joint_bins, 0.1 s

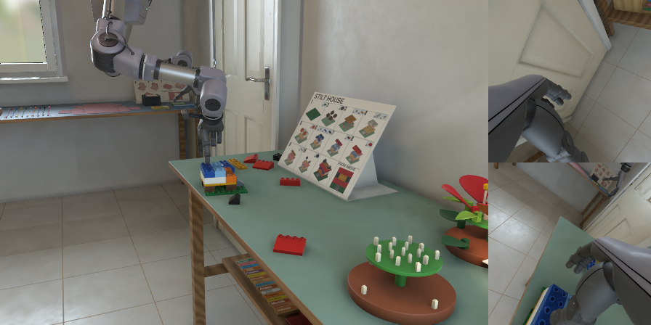R joints -11 45 89 82 -84 -103, 286 -442 96, 0 -1 -100, -10 100 -1, 71, tips 15 5 125, 25 91 126, 5 91 125, -11 40 66, -27 38 60. L joints -29 11 126 -4 -89 -1, 218 358 152, -47 26 -85, -88 -3 48, 96, tips 15 12 123, 26 -105 124, 5 -106 125, -16 -106 122, -39 -101 104. Torso joints 576. Base. Camera 254 -1756 428, 11 96 -26, 99 -12 0

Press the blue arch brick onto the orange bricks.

128 128 128 128 128 128 195 128 127 128 128 128 128 128 128 128 128 128 128 128 128 128 128 128 128 128 128 128 255 128 128 128 128 128 128 128 128 128 128 128 128 128 128 128 128 128 128 128
